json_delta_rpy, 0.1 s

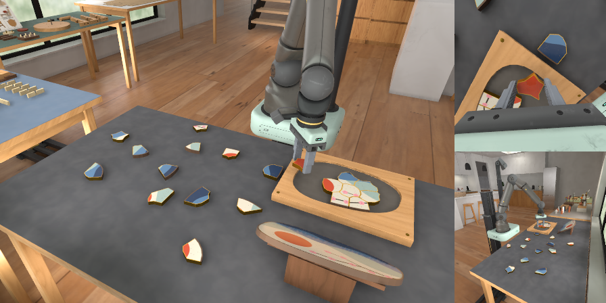R 417 178 851, 0 0 -100, -75 -66 0, 51. Base. Camera 1115 303 1339, -74 -37 -56, -46 89 1

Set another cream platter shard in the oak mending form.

{"arm": {"position": {"x": 2.5, "y": 11.1, "z": -7.1}, "grip": 0.37}}
